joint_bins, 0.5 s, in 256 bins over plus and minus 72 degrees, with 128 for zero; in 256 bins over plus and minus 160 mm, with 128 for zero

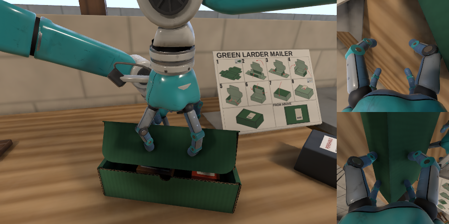R joints 86 16 -78 90 72 -85 138, 427 37 912, 20 0 -98, 68 -72 14, 85, tips 0 -50 123, 49 0 123, 0 49 123, -51 0 123. L joints 77 24 -91 55 83 -35 59, 644 60 818, 43 -33 -84, -90 -18 -39, 89, tips 0 51 123, 51 0 123, 0 -51 123, -52 0 123. Torso joints 450. Base. Head 7 25. Camera 168 12 1075, 90 12 -42, 13 -99 0

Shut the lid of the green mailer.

127 125 114 140 103 131 150 172 128 128 128 128 128 128 128 128 128 130 128 129 128 128 128 128 128 128 128 183 128 128 128 128 128 128 128 128 128 128 128 128 127 128 128 128 128 128
